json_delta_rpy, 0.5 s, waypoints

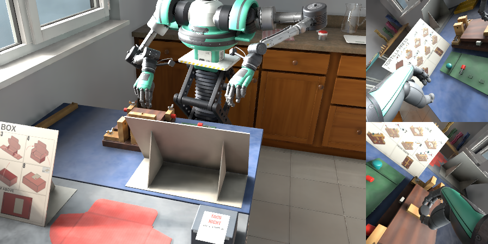R 465 -57 893, 0 0 -100, 97 25 0, 24, tips 15 26 124, 24 65 126, 6 65 125, -10 43 56, -22 42 51. L 398 328 968, 1 0 -100, -98 21 -1, 30, tips 15 -24 124, 24 -69 125, 6 -69 126, -10 -40 66, -22 -39 59. Base. Camera 1609 799 1542, -76 -45 -46, -51 86 0

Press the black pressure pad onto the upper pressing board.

{"right": {"position": {"x": 10.8, "y": -26.1, "z": -18.0}, "rotation": {"roll": 0.0, "pitch": 0.1, "yaw": 0.4}, "grip": 0.10, "thumb": {"thumb_x": 3.7, "thumb_y": 25.2, "thumb_z": -8.1}, "index": {"index_x": -2.6, "index_y": -14.9, "index_z": -4.8}, "middle": {"middle_x": -0.3, "middle_y": -9.7, "middle_z": -3.7}, "ring": {"ring_x": -0.2, "ring_y": 0.3, "ring_z": -0.1}, "little": {"little_x": 0.6, "little_y": -0.4, "little_z": 0.5}}, "left": {"position": {"x": 0.7, "y": -0.7, "z": 0.5}, "thumb": {"thumb_x": 0.2, "thumb_y": 0.0, "thumb_z": 0.0}, "ring": {"ring_x": 0.0, "ring_y": 0.3, "ring_z": -0.6}, "little": {"little_x": 0.2, "little_y": 0.0, "little_z": 0.1}}, "base": {"forward": 0.0, "left": -0.1, "turn_left": 0.0}}
